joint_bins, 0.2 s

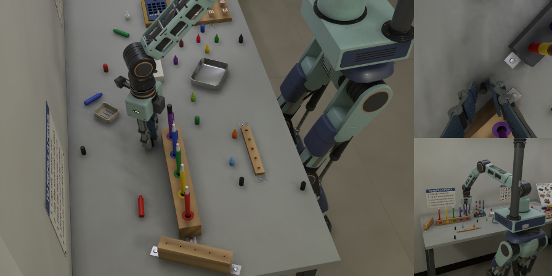R joints -21 63 -11 71 13 47 43, 620 159 811, -1 0 -100, -58 -81 1, 25. Torso joints 398. Base. Camera 696 1126 1921, -16 -63 -76, -97 24 0

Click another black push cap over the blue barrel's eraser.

128 129 128 127 128 128 128 46 128 128 128 128
